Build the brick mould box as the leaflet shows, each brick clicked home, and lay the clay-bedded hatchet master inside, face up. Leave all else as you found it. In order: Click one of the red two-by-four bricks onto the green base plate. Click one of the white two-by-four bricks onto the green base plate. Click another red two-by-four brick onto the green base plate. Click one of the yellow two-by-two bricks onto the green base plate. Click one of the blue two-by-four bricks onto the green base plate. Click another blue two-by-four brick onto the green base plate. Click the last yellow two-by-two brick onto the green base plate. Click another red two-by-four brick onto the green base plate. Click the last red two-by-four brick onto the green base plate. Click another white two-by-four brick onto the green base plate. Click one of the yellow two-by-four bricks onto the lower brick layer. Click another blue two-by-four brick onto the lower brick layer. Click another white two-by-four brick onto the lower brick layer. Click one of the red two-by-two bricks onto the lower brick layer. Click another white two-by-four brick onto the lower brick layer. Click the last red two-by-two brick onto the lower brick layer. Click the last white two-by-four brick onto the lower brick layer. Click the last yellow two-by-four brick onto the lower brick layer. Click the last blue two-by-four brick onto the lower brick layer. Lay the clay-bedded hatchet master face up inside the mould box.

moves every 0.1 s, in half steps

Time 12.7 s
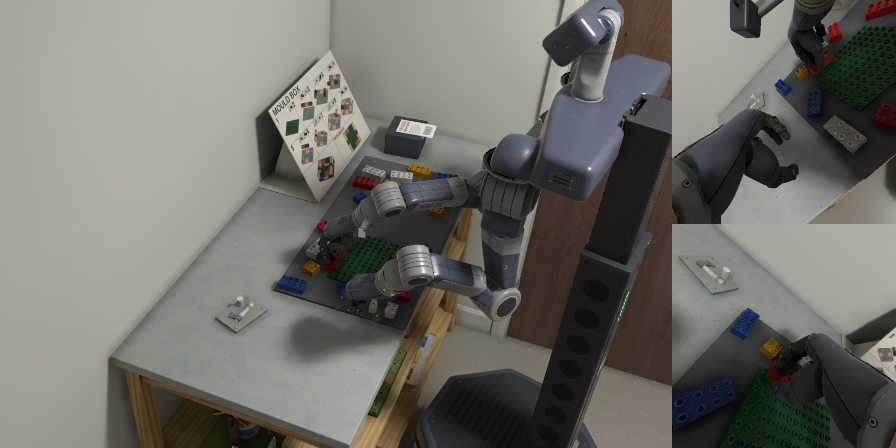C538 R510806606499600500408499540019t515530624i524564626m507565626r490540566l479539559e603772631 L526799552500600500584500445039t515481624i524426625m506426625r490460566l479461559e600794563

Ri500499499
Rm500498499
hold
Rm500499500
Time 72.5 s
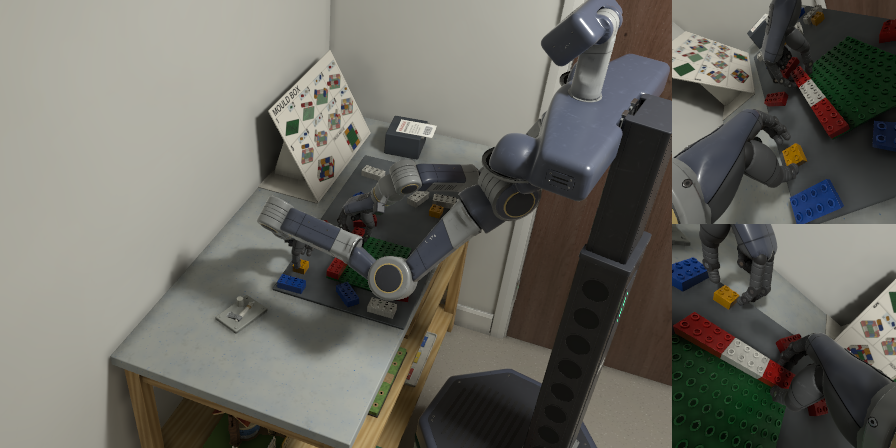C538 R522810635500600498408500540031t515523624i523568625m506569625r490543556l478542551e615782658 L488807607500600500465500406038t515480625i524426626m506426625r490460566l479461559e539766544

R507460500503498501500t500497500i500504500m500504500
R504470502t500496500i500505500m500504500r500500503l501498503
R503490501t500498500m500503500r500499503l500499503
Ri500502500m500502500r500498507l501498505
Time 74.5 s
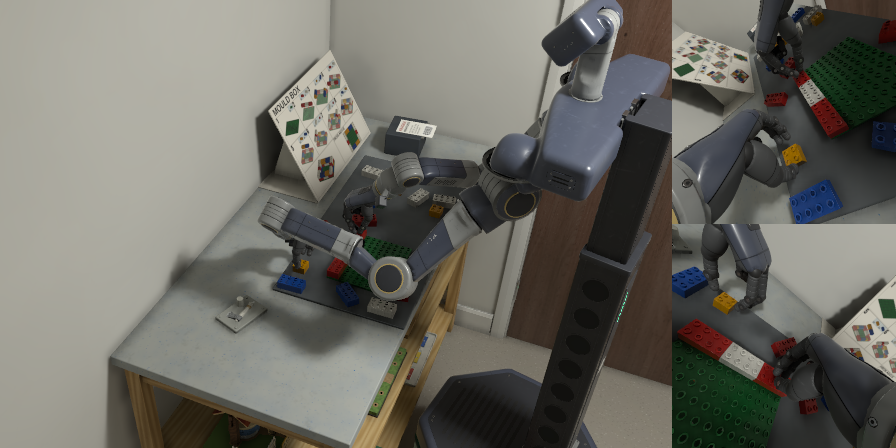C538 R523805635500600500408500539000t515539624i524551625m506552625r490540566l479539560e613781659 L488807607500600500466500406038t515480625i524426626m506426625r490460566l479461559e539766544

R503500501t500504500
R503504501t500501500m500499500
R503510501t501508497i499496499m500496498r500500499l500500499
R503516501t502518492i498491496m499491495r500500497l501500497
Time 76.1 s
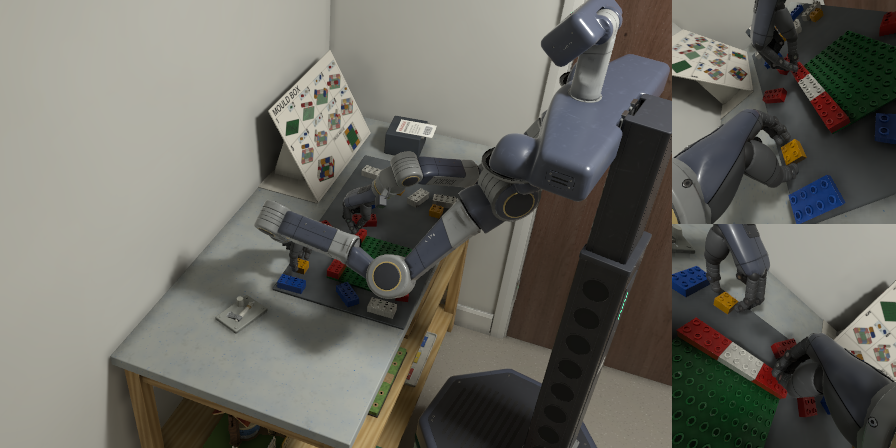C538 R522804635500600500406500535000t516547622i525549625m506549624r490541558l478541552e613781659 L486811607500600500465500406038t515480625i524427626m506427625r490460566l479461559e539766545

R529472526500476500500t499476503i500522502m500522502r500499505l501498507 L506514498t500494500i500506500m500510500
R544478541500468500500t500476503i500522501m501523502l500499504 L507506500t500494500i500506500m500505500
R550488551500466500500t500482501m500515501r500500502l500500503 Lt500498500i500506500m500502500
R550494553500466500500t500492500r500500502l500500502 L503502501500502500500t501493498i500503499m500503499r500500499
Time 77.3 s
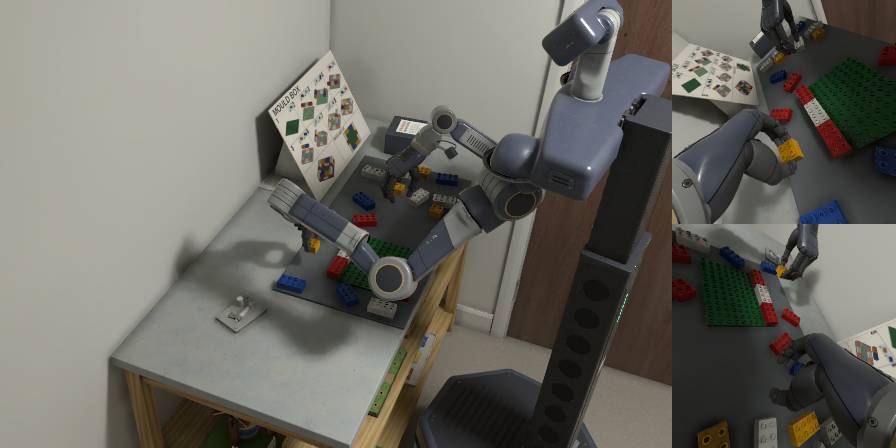C538 R554801668499600499409499458039t515520625i524573626m506574625r490540566l478539559e640790668 L496798613500600500464500407026t515474624i523433625m506433625r491460559l479460554e539765543

R553500554502464499500 L589492554t502474491m500512495r499499498l500499498e526532507
R553500554502464499500 L590498556t502475492i499512497e525530509
R550500553499464498500 L589500554500502500500t502476493m499511496r500499498
R550500553499464498500 L589500554r500499499l500499499
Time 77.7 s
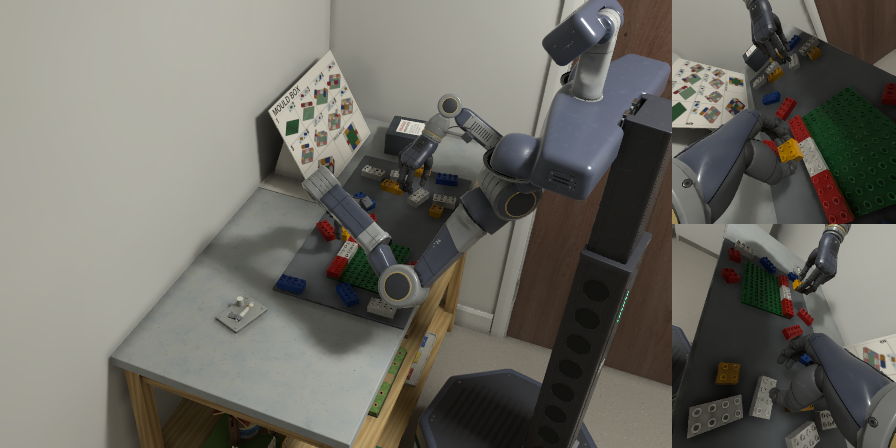C538 R565801680500600499425499434039t515520625i524573626m506574625r490540566l478539559e642789672 L515797625499600500462500407026t515474624i524433626m506433625r490459557l479459552e545772545

R551500555502464499500 L586502553502502499500t502477493r500499499
R553498554502464499500 L580506548i499512497r500499499
R551498552500464500500e508482545 L562516536t502478493i499511497m500511496r500499499
R550500551500462500500e518478556 L540524524r500498499
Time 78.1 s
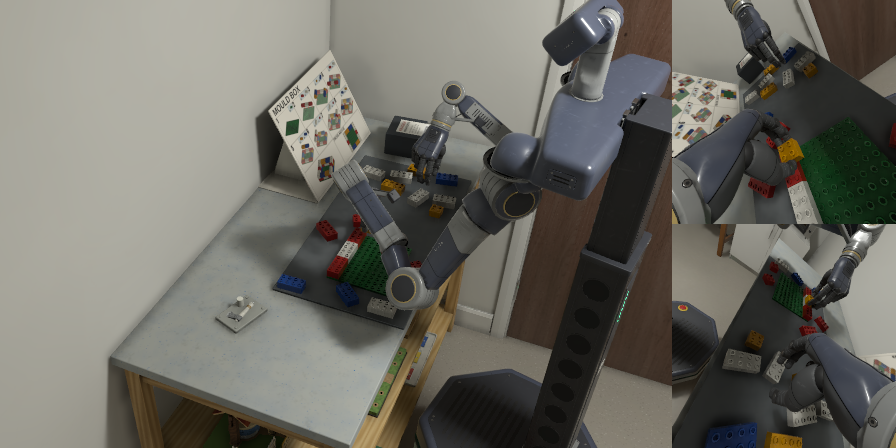C538 R576800692499600499446499416039t515520625i524573626m506574625r490540566l478539559e643786679 L531800634500600500462500408026t515474624i524433626m506433625r490458556l478458551e551778549

R550500553502464499500e522472558 L519522511500502500500
R549500552502464499500e529466562 L506516501
R548504550500464500500e538458568 L501510497
R547510546499466498500e539456563
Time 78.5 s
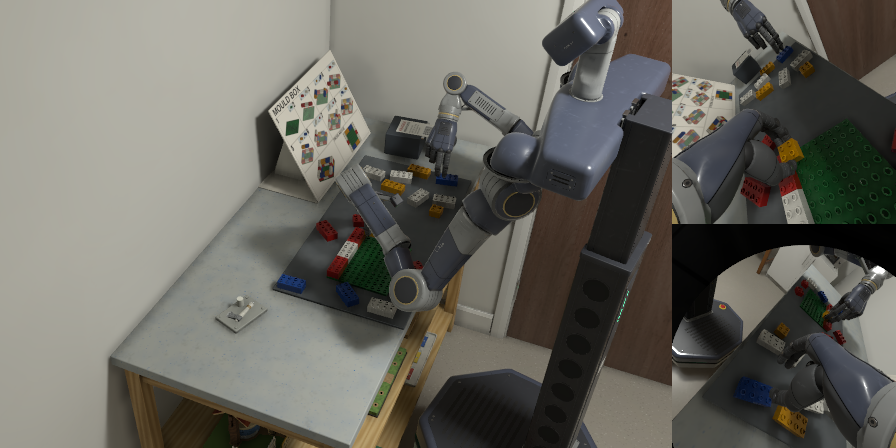C538 R587801704500600500471500404039t515520625i524573626m506574625r490540566l478539559e650779693 L532803635500600500461500408026t515474624i524433626m506433625r490457556l478458551e553779549

R536516536499474498500e530464545
R522520522500482500500e519474528
R510518508500490500500e513486516
R503514501e508492509
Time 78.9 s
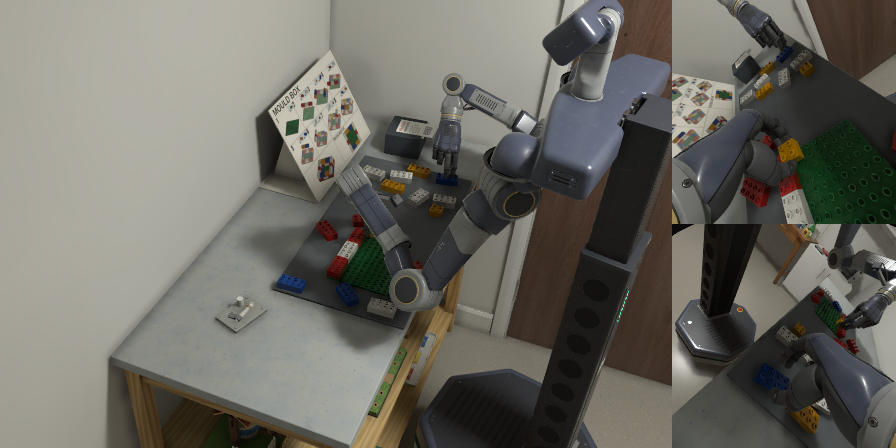C538 R591806708500600499483499401039t515520625i524573626m506574625r490540566l478539559e655773700 L532804635500600500461500408026t515474624i524433626m506433625r490457556l478458551e553779549

R501510497e506494506
R501506497e506494506
Re506492508 L502500499
R502502499
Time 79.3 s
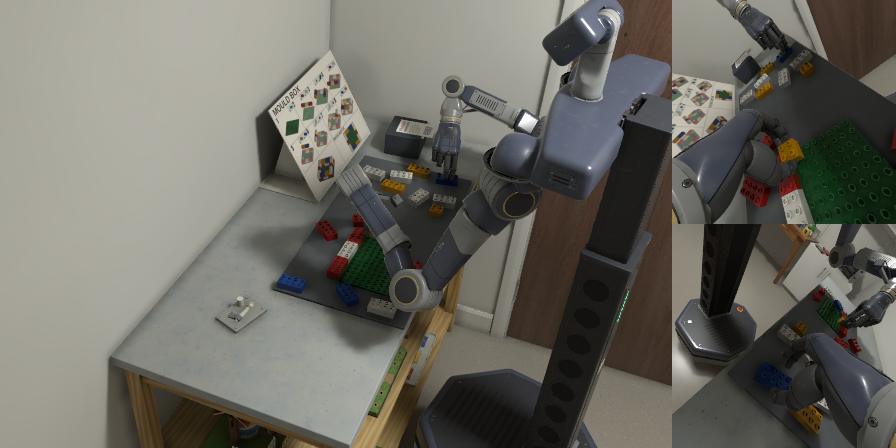C538 R591807708500600499483499401039t515520625i524573626m506574625r490540566l478539559e657772701 L532803635500600500461500408026t515474624i524433626m506433625r490457556l478458551e553780549

hold
hold
R501498497
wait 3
R501498497 L501500497
L499500496
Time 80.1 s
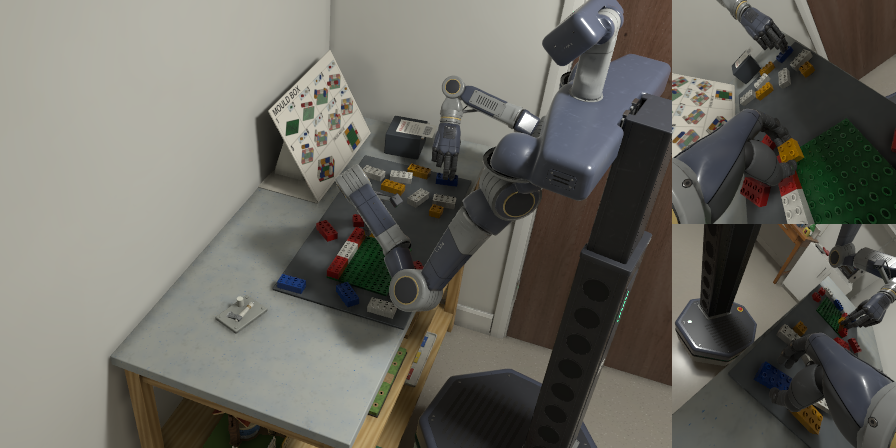C538 R591807708500600499483499401039t515520625i524573626m506574625r490540566l478539559e657772701 L532804635500600500461500408026t515474624i524433626m506433625r490457556l478458551e553780549

R501500497
R501500497
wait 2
L500502500
L501506502499502498500
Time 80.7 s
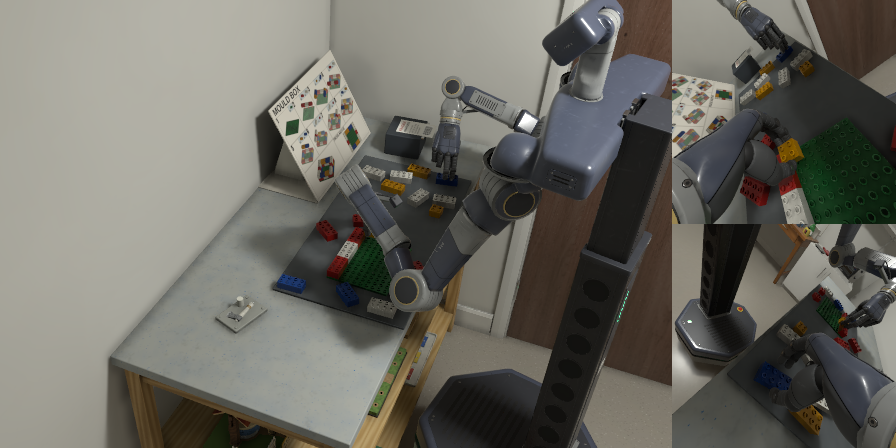C538 R591807708500600499483499401039t515520625i524573626m506574625r490540566l478539559e657772701 L532804635500600500461500408026t515474624i524433626m506433625r490457556l478458551e553780549

L501514502
L500518500
L499518498
L496514498
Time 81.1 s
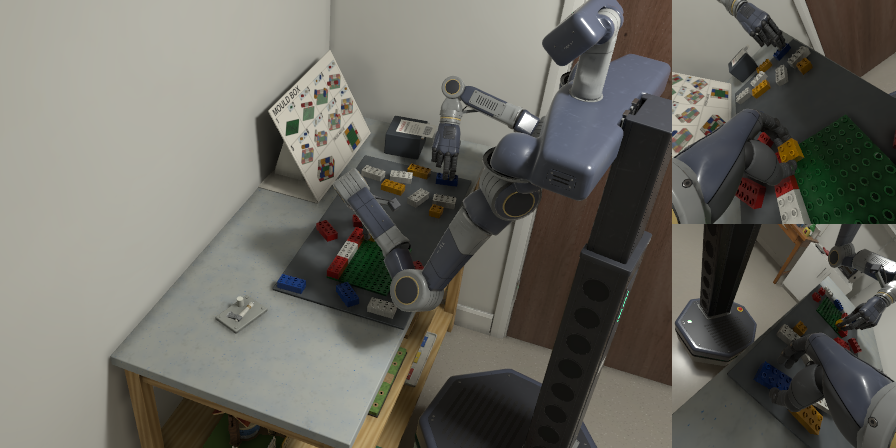C538 R591807708500600499483499401039t515520625i524573626m506574625r490540566l478539559e657772701 L532808636501600500460500408026t515474624i524433626m506433625r490457556l478458551e554780550

L497510499
L500506500
L502504503
L503502505
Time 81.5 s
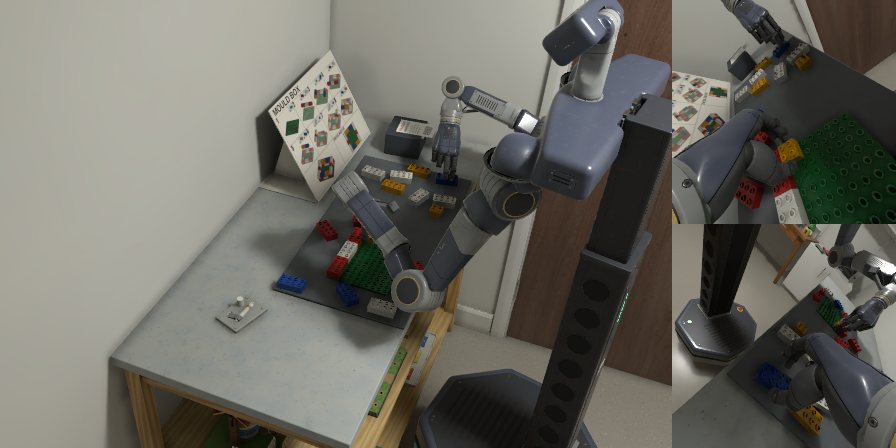C538 R591807708500600499483499401039t515520625i524573626m506574625r490540566l478539559e657772701 L531809636501600500460500408026t515474624i524433626m506433625r490457556l478458551e554780550

L499502496
L496502486t502474491i498513496m499512495
L498502494t503471490i498515495m499514494
L504502502i498516495
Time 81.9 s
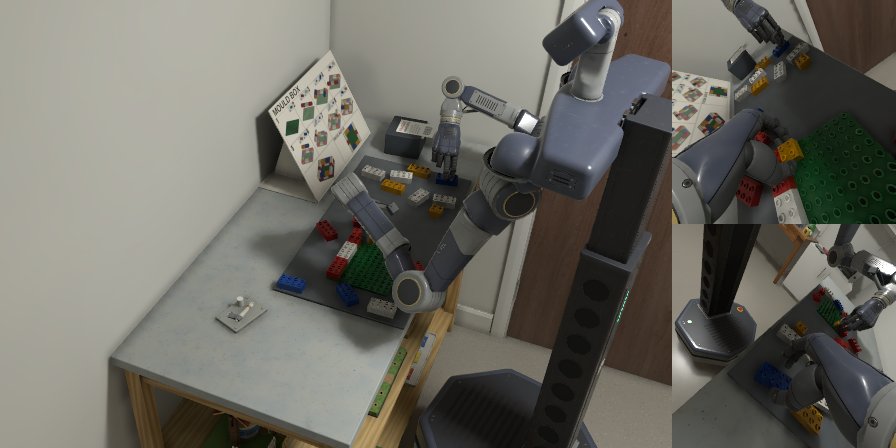C538 R591807708500600499483499401039t515520625i524573626m506574625r490540566l478539559e657772701 L531810635501600500460500408026t515474624i524433625m506433625r490457556l478458551e554781550

Lt503470489
Li498515495
L504502502
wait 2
L503508501
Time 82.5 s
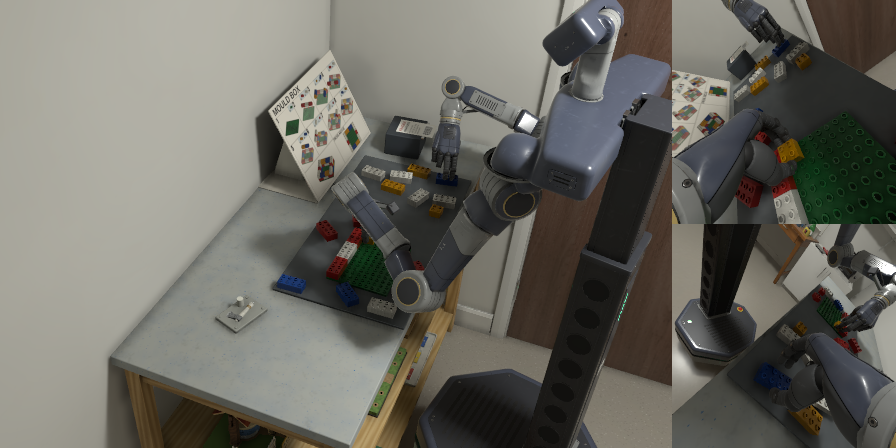C538 R591807708500600499483499401039t515520625i524573626m506574625r490540566l478539559e657772701 L531810635500600500460500408025t515474624i524434625m506434625r490457556l478458551e554781550

L503514501e502500496
L503516501e502500496
L503518501
hold
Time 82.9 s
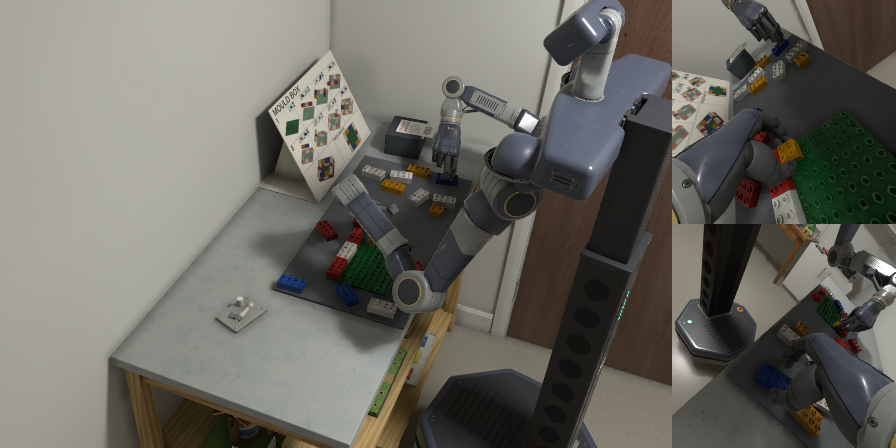C538 R591807708500600499483499401039t515520625i524573626m506574625r490540566l478539559e657772701 L531811636500600500461500408025t515475624i524434625m506434624r490457556l478458551e554780549

hold
hold
R497504499503500501500e506494506 L502506499t501484496i499507498m500507498
R496512498e509494506 L502500499t500499500i500500501m500501500
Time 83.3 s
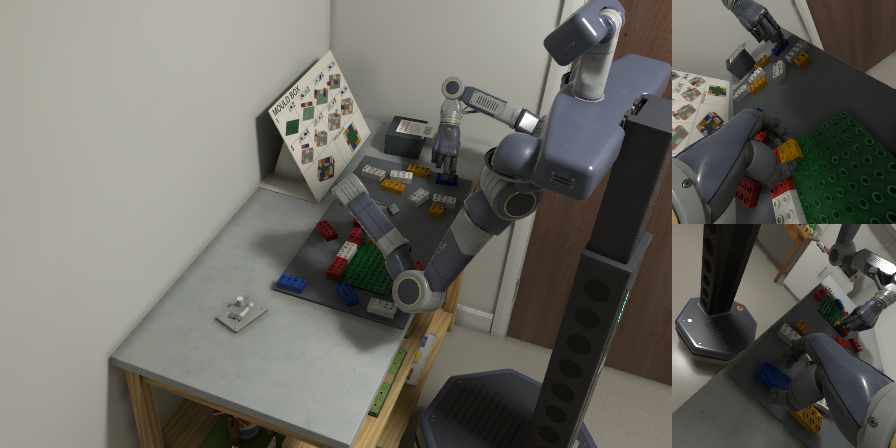C538 R591809708500600500483500401039t515520625i524573626m506574625r490540566l478539559e658771702 L531811636500600500460500408027t515476624i524433625m506434625r490457556l478458551e554780549

R499518498e508496504 L502498499t500502500i500499500m500499500
R502520499t500505500i500494500m500496500e507496503 L502496499t500502500i500498500m500497500
R503514498t500506500m500495500e504498499 L502480499t500503500i500497500m500496500
R502508496i500493500m500495500e502500499 L501462494503502501500t500504500i500495500m500495500r500501502l500501501
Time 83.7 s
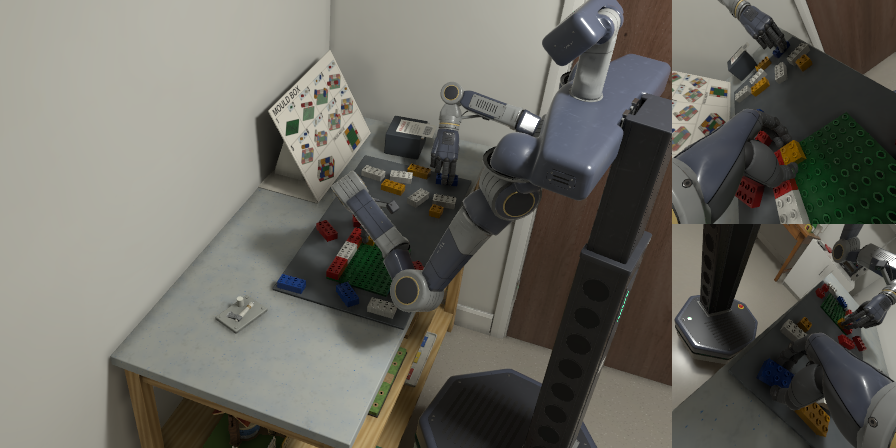C538 R591812708500600500483500402030t515524625i524568626m506570625r490540566l478539559e659771702 L531808636501600500460500408033t515479624i524431625m506430625r490457556l478458551e553780549

Rt500502500i499493500m500495500 L495454470501514502500r500504503l500501504
Rt500500499i499499500m500495500 L487458441500526500500t500501500i500497500r500501505l500501503
Rm500497500 L480474420500530500500m500499500r500501504l501501505
R500498500500502500500t501513497i499492497m500496498r500500499 L477490407499532498500
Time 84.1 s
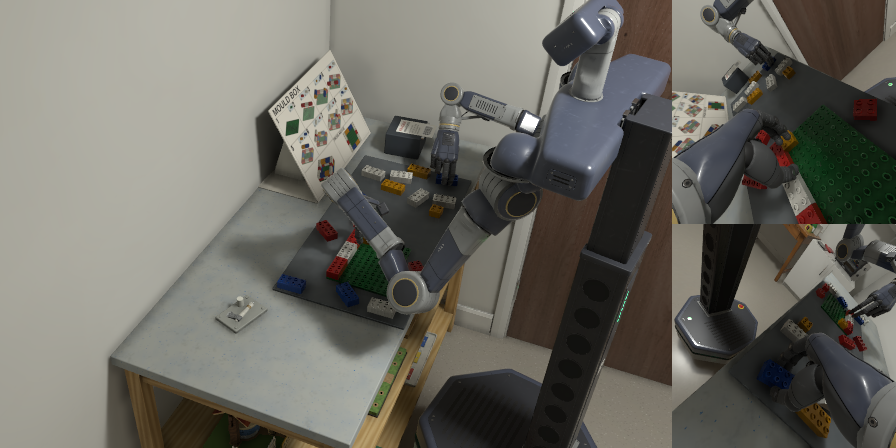C538 R591812708500600500483500402029t515522624i523567626m506567626r490540566l478539559e659771702 L527801622500600500444500417039t515481624i524427625m506427625r490459561l479460556e551777545

R501480497t502525494i499486496m499492496r500500497l501500497e502488511 L476498403499534498500r500500502l501501504
R498460494500502500500t503532489i498483494m499487494e508472523 L478500402500536500500r500500502l500500502e487470451
R488442479500504500500t503531490i498483495r500500497e507462532 L478500402500536500500l500500502e477452436
R477434458500506500500r500500497l500500498e495470525 L477500400497534499500r500500502e474438431
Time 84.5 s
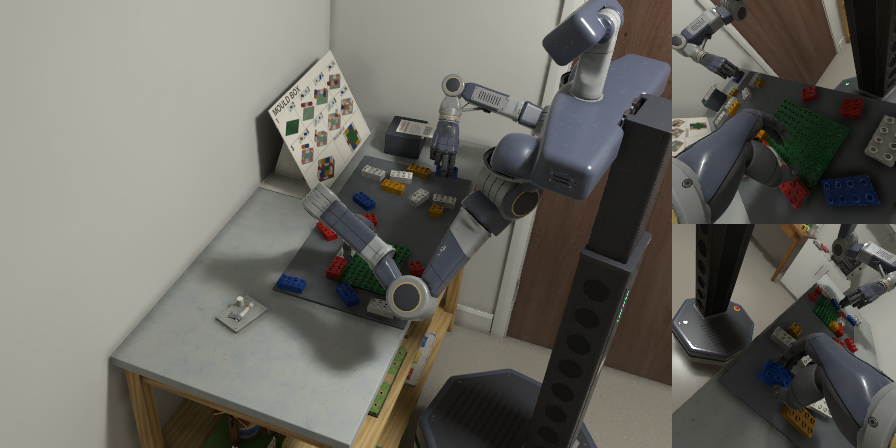C538 R589803705500600501480501402026t514525624i524565626m506566625r490540562l479539556e660766707 L522801601500600501423500436039t515481624i524427625m506427625r491459564l479461559e549771534

R463452433500506500500l500500498e479492509 L477502405497532499500e476432435
R452476417500506500500r500500497l500501498e468508495 L479508411500530500500r499500502e480432444
R447492410500506500500e460514491 L485516433500524500500e486446461
R447498410498506501500t504530489r500501497l500501498e457512490 L491522458499518498500r500500501e487464480
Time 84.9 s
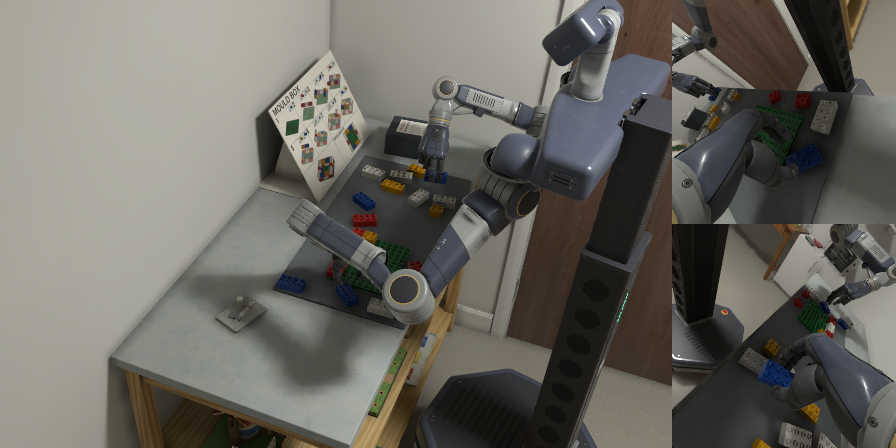C538 R578798686501600501475501403026t514525624i524565626m506566625r491540559l479540554e654766707 L518803584500600500412500453039t515481624i524427625m506427625r490460566l479461560e545757521

R449500412498506501500e455510489 L497522481499510498500e490478492
R449500412499508503500e451508487 L499516496e493488497
R449500412501508502500r499501499l500501498e446510483 L503510501
R449498412500506500500e441512477 L503506501
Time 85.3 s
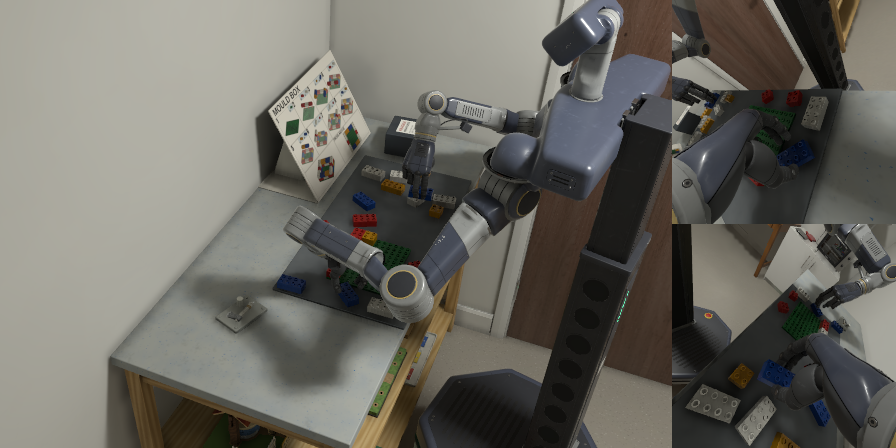C538 R565798667501600501470501405026t514525624i524565626m506567625r490541557l478541552e643768704 L517807582501600500411501455039t515481624i524427625m506427625r490459566l479461560e544754520

R449498412498506501500e438506476
R449500412499506503500t505530489i497483494r500501499e441500479
R449500412499506503500e436494480 L503500501
R449498412498506501500
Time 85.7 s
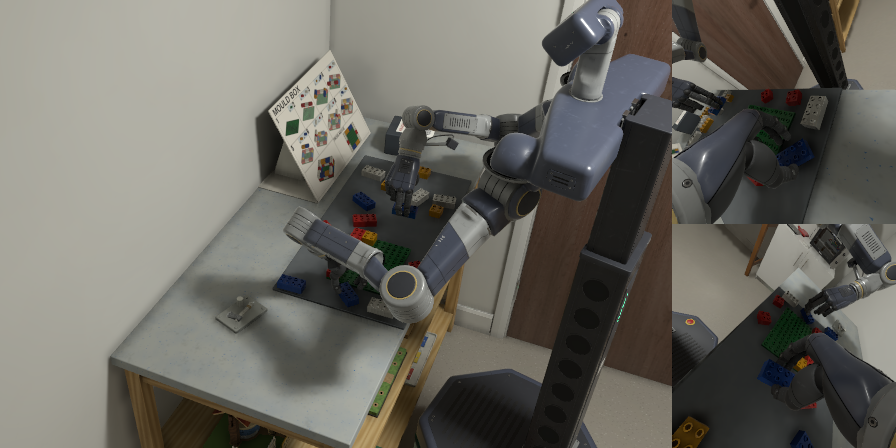C538 R553798647501600500466501406026t515525624i524566626m506566625r490542556l478542551e629768699 L517807582501600500411501455039t515481624i524427625m506427625r490459566l479461560e544754520

R449500416500508500500
R452506421501508502500
R465516439
R479522461499504503500
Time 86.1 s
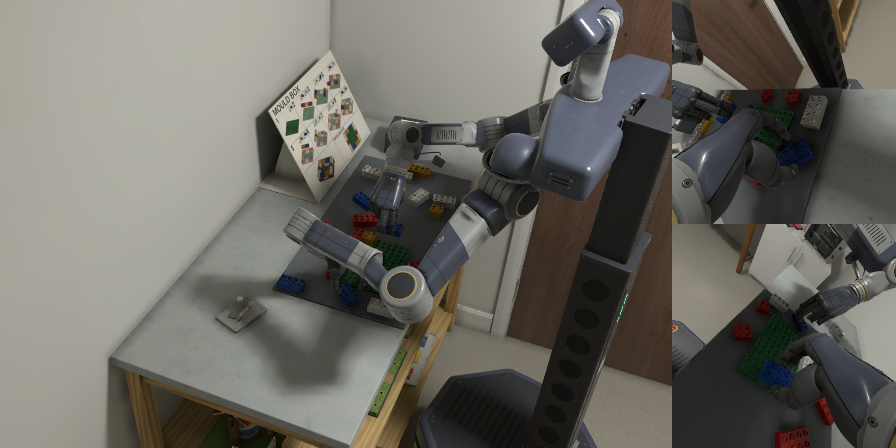C538 R543800631501600501462501407026t515525624i524566626m506566625r490542556l478542551e616766692 L517807582501600500411501455039t515481624i524427625m506427625r490459566l479461560e544754520

R492522484
R499516498
R502508503 L503498501
R503504501
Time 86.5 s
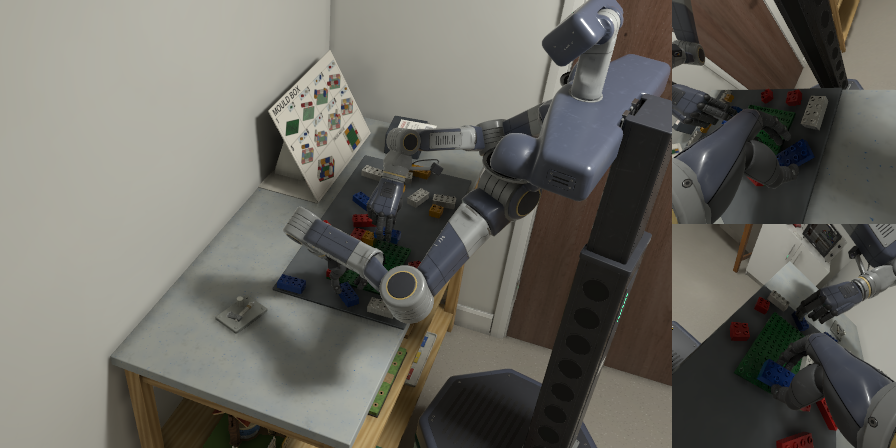C538 R542804630500600501461501408026t515525624i524566626m506566625r490542556l478542551e616768690 L517807582501600500411501455039t515481624i524427625m506427625r490459566l479461560e544754520

hold
hold
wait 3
R504498502 L504498502
R505498504
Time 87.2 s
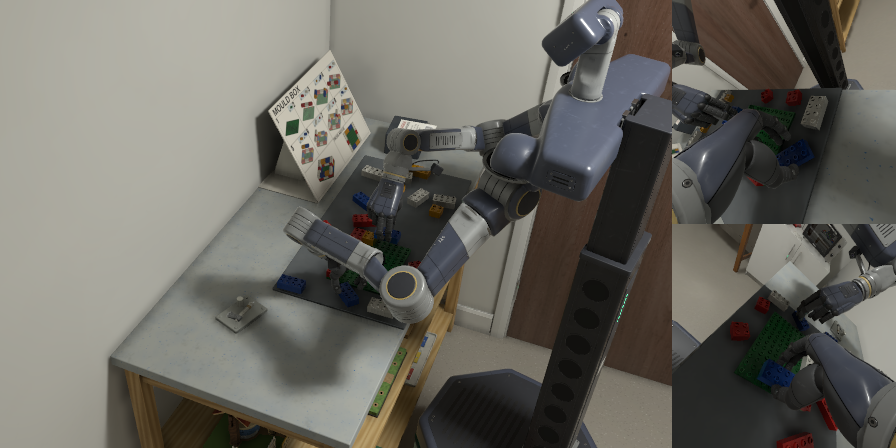C538 R542804630500600501461501408026t515525624i524566626m506566625r490542556l478542551e616768690 L517807582501600500411501455039t515481624i524427625m506427625r490459566l479461560e544754520

hold
hold
hold
R503504501499502498500
R506508501498502497500
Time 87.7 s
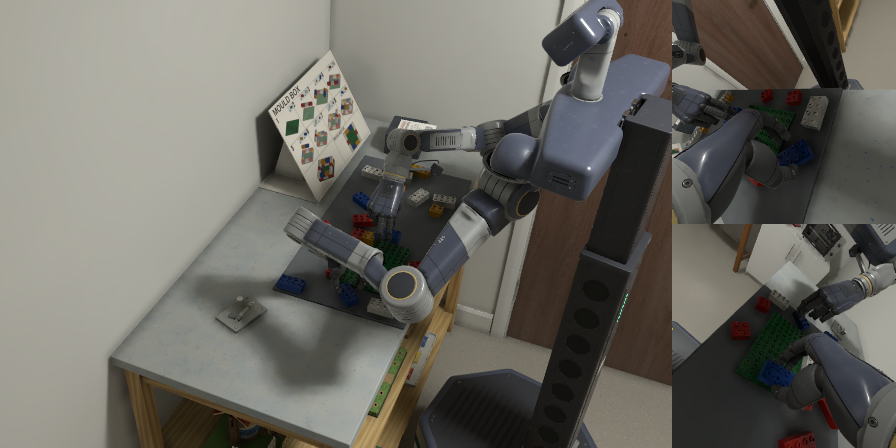C538 R543804630501600500460501408026t515525624i524566626m506566625r490542556l478542551e616768691 L517807582501600500411501455039t515481624i524427625m506427625r490459566l479461560e544755520

R506514501499502498500
R501518502
R499518503e500500500
R498516501
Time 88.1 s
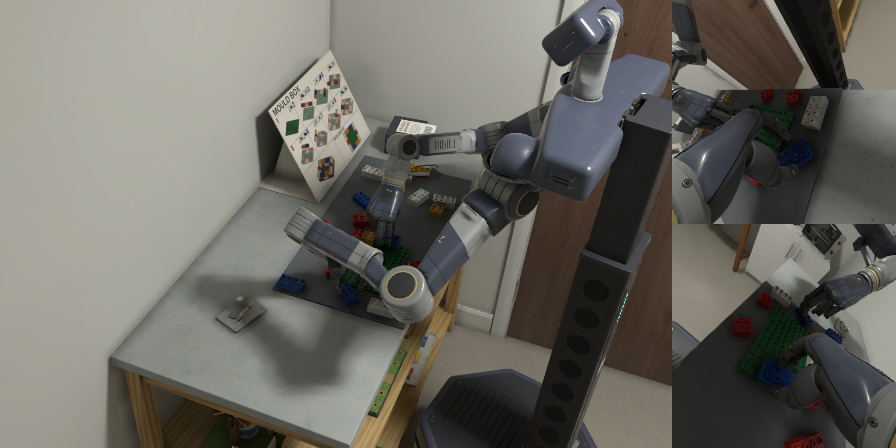C538 R543808631502600500460501408026t515525624i524566626m506566625r490542556l478542551e617769690 L517807582501600500411501455039t515481624i524427625m506427625r490459566l479461560e544755520

R499510503
R501506502
R503502505
R504502507
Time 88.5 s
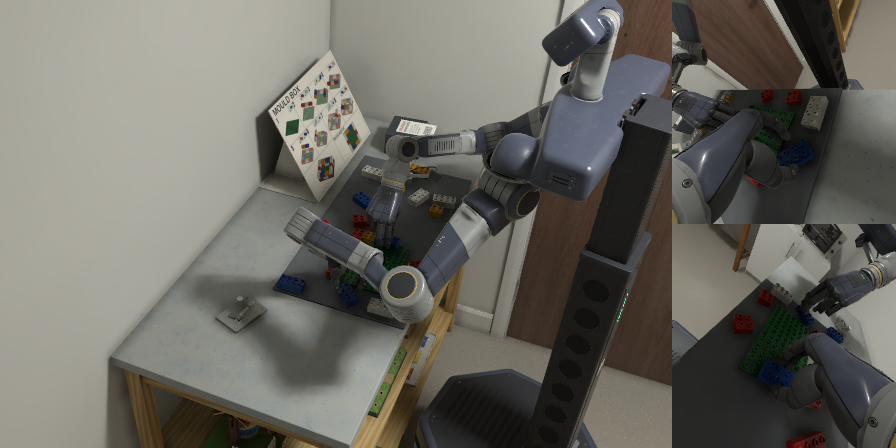C538 R543810631501600500460501408026t515526624i524566626m506566625r490542556l478542551e617769690 L517807582501600500411501455039t515481624i524427625m506427625r490459566l479461560e544755520

R501502497
R498502489
R501502494
R505504504
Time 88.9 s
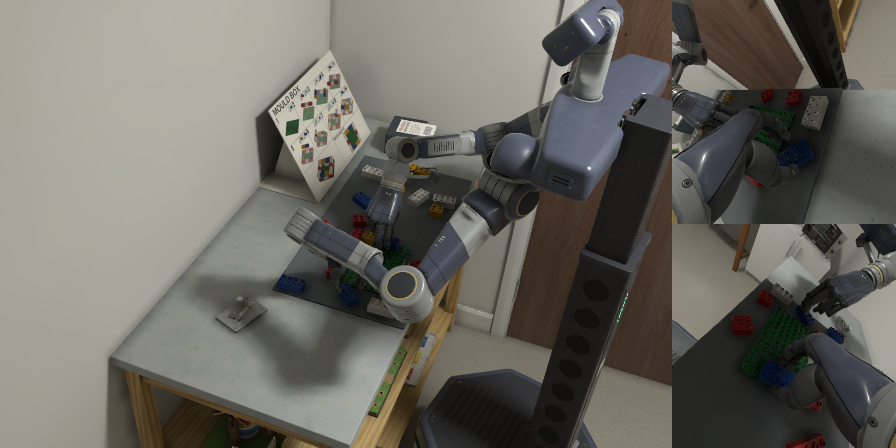C538 R542810630501600500460500408026t515525624i524566626m506566625r490542556l478542551e617769689 L517807582501600500411501455039t515481624i524427625m506427625r490459566l479461560e544755520

R506502506
Rt503529490r500501499
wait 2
R504500502t502515497i499491498m500493498
R504498502t501500500i500499500m500499500
Rt500499500i500502500m500501500r500499500
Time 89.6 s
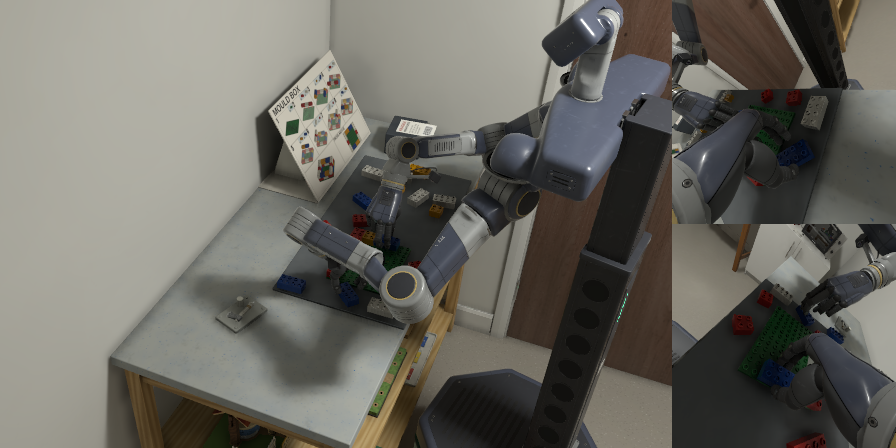C538 R542810630501600500460500408027t515524625i524567626m506567625r490543556l478542551e617770690 L517807582501600500411501455039t515481624i524427625m506427625r490459566l479461560e544755520

R503494501t500498500i500503500m500503500
R503480501499498503500t500497500i500503500m500503500
R504468499499496503500t500495500i500506500m500506500r500499502l500499501 L503498501
R504476499501496502500t500496500m500504500r500499503l501498505
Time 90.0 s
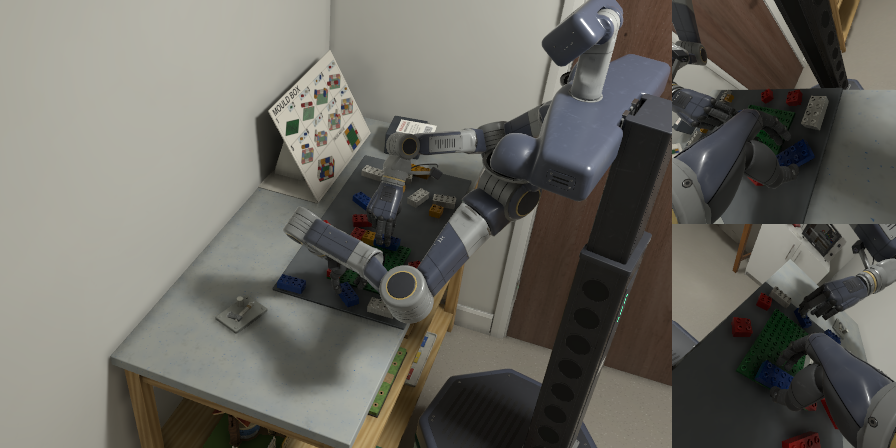C538 R543806631500600500461500408036t515521624i524571626m506572625r490542556l478541551e617769690 L517807582501600500411501455039t515481624i524427625m506427625r490459566l479461560e544755520

Rt500498500i500503499r500499507l500499504
Rl500499503
R503498501t500506500i500493500m500496500r500499506l500499505
Ri500495500m500495500
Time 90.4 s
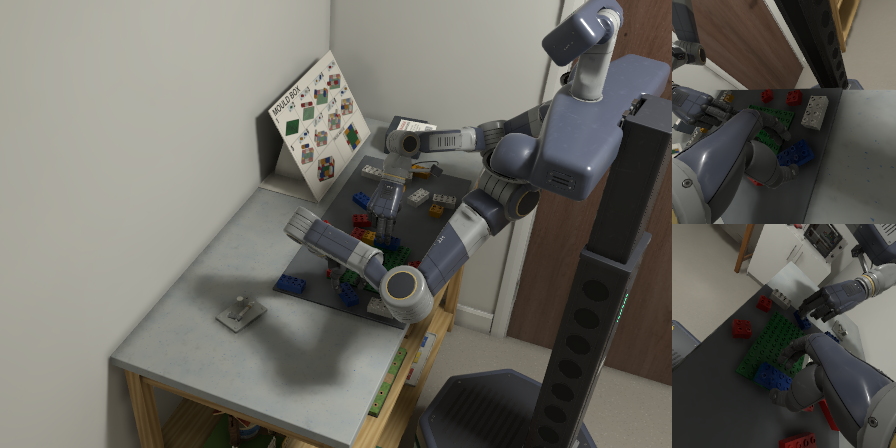C538 R543805630500600500462500407037t515520624i524573625m506573625r490540564l478539556e617768690 L517807582501600500411501455039t515481624i524427625m506427625r490459566l479461560e544755520

Rt500505500i499495500m500495500l501500503
Rt500505500i500494500m500495500
Rt500504500m500495500
Rt500504500i500494500m500495500
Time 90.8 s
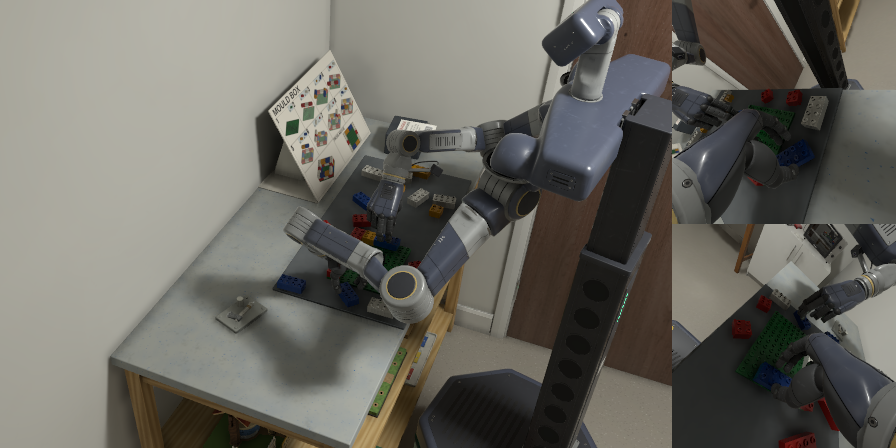C538 R543805631500600500462500408023t515527625i524565626m506566625r490540566l479539559e617768691 L517807582501600500411501455039t515481624i524427625m506427625r490459566l479461560e544755520

Rt500505500i500494500m500495500
Rt500505500i500494500m500495500
Rt500505500i500494500m500495500
Rt500505500i500494500m500494500
